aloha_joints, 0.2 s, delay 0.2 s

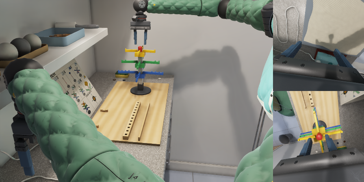R joints 71 83 -67 99 -83 91 -72, 669 -652 321, 1 15 -99, 100 -4 0, 44. L joints 70 50 -68 99 78 -98 46, 807 303 245, 0 0 -100, 0 100 0, 110. Torso joints 873. Base. Camera 488 787 642, 13 -91 -40, -99 -14 -2
[1.214, 0.872, -1.181, 1.730, 1.359, -1.710, 0.798, 1.00, 1.246, 1.455, -1.174, 1.731, -1.457, 1.593, -1.260, 0.40, 0.873, 0.000, 0.000, 0.000]

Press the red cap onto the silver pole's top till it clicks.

[1.214, 0.873, -1.181, 1.732, 1.359, -1.709, 0.799, 1.00, 1.264, 1.481, -1.131, 1.891, -1.425, 1.632, -1.118, 0.40, 0.873, 0.000, 0.000, 0.000]
